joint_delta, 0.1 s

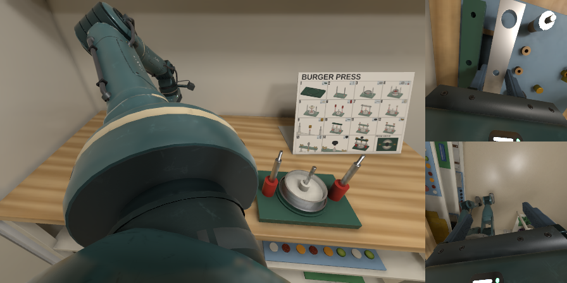R joints -9 120 31 128 -54 86 -132, 307 -281 263, 0 0 -100, 0 -100 0, 110. L joints 33 116 -89 66 -31 58 -93, 114 746 67, 14 -6 -99, -39 -92 0, 40. Torso joints 424. Base. Head 72 39. Camera 55 82 482, 23 74 -64, 95 -30 0

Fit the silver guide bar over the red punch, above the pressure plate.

R500499499500499500500500 L499503503501500503501461
